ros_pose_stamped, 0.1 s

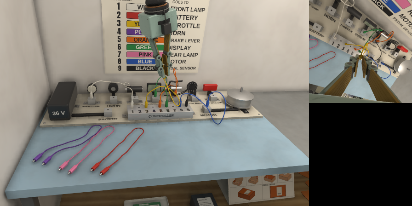R 740 573 1080, 8 -21 -98, 39 -90 22, 12. Base. Camera -120 771 1414, 86 -17 -49, -16 -99 6
pose: {position: {x: 0.7399, y: 0.5731, z: 1.0797}, orientation: {x: 0.974, y: 0.200, z: 0.016, w: 0.109}}
gripper: {position: 0.0118}
base: {forward: 0.0000, left: 0.0000, turn_left: 0.000}

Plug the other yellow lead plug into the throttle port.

pose: {position: {x: 0.7797, y: 0.6112, z: 1.0767}, orientation: {x: 0.980, y: 0.164, z: 0.082, w: 0.082}}
gripper: {position: 0.0061}
base: {forward: -0.0002, left: 0.0000, turn_left: 0.000}
